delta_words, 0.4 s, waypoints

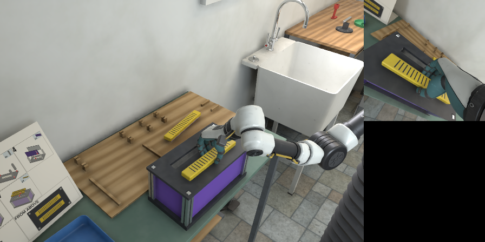R 119 709 766, -1 100 0, -75 -1 67, 38, tips 15 19 125, 21 72 125, 5 72 125, -12 73 122, -28 69 110. Base. Camera 1742, 2 60 80, 100 -4 0

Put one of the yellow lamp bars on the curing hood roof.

R right 0 tipaway 0 open 8t500497500i500504500m500505500r500504500l500511500 B500500500
